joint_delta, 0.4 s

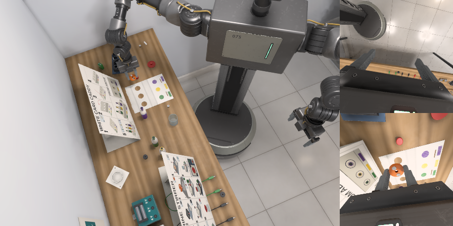R joints 86 118 -117 120 -54 -7 51, 163 -581 102, 14 10 -98, -59 81 0, 38. L joints 132 37 -124 134 -63 19 125, 399 260 327, 0 0 -100, 83 55 0, 110. Torso joints 854. Base. Camera 872 -99 1338, -39 -16 -91, -25 97 -6

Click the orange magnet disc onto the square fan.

R478555502335513613314463 L498499500500500498500500 T501 B500500500
